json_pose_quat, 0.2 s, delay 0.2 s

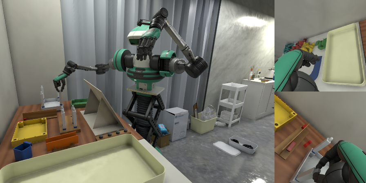R 436 -522 172, 0 -2 -100, 90 -43 1, 0, tips 15 35 124, 16 57 125, 6 45 63, -10 43 56, -22 42 51. L 500 239 461, 1 0 -100, -100 0 -1, 96, tips 15 12 123, 21 -106 124, 4 -106 125, -13 -107 122, -28 -104 102. Base. Camera 1134 553 479, -85 -47 -25, -49 87 4
{"right": {"position": [0.436, -0.522, 0.172], "rotation": [0.008, 0.844, 0.535, -0.004], "gripper": 0.000, "thumb": [0.015, 0.035, 0.124], "index": [0.016, 0.057, 0.125], "middle": [0.006, 0.045, 0.063], "ring": [-0.010, 0.043, 0.056], "little": [-0.022, 0.042, 0.051]}, "left": {"position": [0.500, 0.239, 0.461], "rotation": [0.001, -0.707, 0.707, -0.003], "gripper": 0.096, "thumb": [0.015, 0.012, 0.123], "index": [0.021, -0.106, 0.124], "middle": [0.004, -0.106, 0.125], "ring": [-0.013, -0.107, 0.122], "little": [-0.028, -0.104, 0.102]}, "base": [0.000, 0.000, 0.000]}

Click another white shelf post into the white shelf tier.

{"right": {"position": [0.436, -0.521, 0.176], "thumb": [0.017, 0.050, 0.119], "index": [0.018, 0.042, 0.120], "ring": [-0.010, 0.043, 0.055], "little": [-0.021, 0.041, 0.051]}, "base": [0.000, 0.000, -0.001]}
